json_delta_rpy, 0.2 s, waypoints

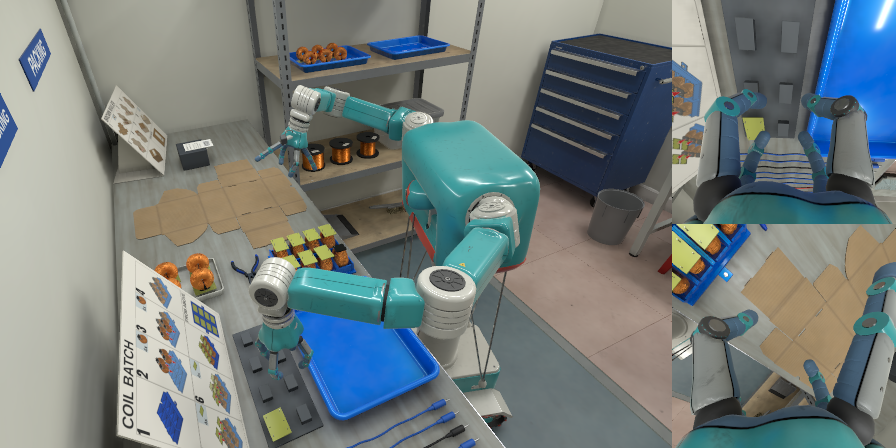R 502 -195 1007, 36 10 -93, 27 -96 0, 75, tips 0 -44 123, 96 0 108, 0 44 123, -96 0 108. L 547 424 893, -1 0 -100, -43 -90 0, 54, tips 0 34 123, 33 0 123, 0 -33 123, -34 0 123. Base. Camera 510 957 1604, -11 -81 -58, -99 15 -2

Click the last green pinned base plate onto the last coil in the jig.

{"right": {"position": {"x": 0.0, "y": -0.1, "z": -0.2}, "thumb": {"thumb_x": 0.0, "thumb_y": -0.1, "thumb_z": 0.0}, "index": {"index_x": -0.1, "index_y": 0.0, "index_z": 0.1}, "middle": {"middle_x": 0.0, "middle_y": -0.1, "middle_z": 0.0}, "ring": {"ring_x": 0.4, "ring_y": 0.0, "ring_z": -0.6}}, "left": {"position": {"x": 15.4, "y": 47.2, "z": -7.9}, "rotation": {"roll": 0.2, "pitch": -0.1, "yaw": -0.1}, "grip": 0.42, "thumb": {"thumb_x": 0.0, "thumb_y": 0.3, "thumb_z": 0.7}, "index": {"index_x": 0.6, "index_y": 0.0, "index_z": -0.1}, "middle": {"middle_x": 0.0, "middle_y": 0.2, "middle_z": 0.0}, "ring": {"ring_x": -0.1, "ring_y": 0.0, "ring_z": 0.4}}}
